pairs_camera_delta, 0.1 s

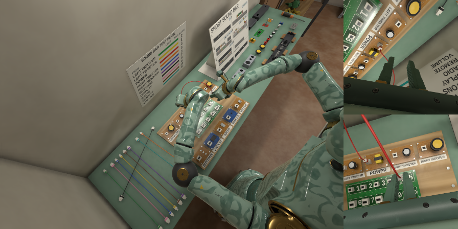R 236 -113 895, -34 14 93, 64 -69 34, 11. L 55 -47 822, -23 10 97, -95 -22 -20, 29. Base. Camera 869, -6 -49 -87

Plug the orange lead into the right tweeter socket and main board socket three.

R: position x=-19 y=+38 z=+15 rotation rx=-0.1 ry=-0.2 rz=+0.0 grip=-11 | L: position x=-30 y=+7 z=-14 rotation rx=-6.1 ry=+5.1 rz=+24.0 | base forward=+0 left=+0 turn_left=+0.0
